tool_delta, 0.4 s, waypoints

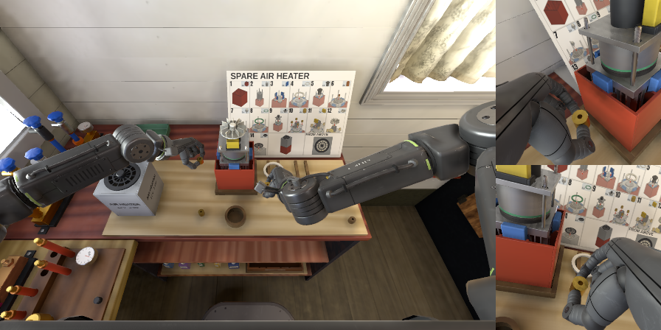R 51 507 308, -42 89 14, 29 -1 96, 6, tips 14 26 90, 15 51 91, 6 37 53, -8 35 48, -18 34 43. L -141 504 393, 43 89 -14, -29 0 -96, 6, tips 15 -26 91, 16 -51 92, 5 -38 53, -9 -35 47, -18 -35 42. Base. Head 0 53. Camera 1432, 0 80 60, 100 0 0

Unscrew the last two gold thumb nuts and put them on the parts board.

R443479566501499497494t501509496i502491495m500500500r500500500l500500500 L469544580501500497494t501490496i501510495m500500500r500500500l500500500 B500500500 E502499
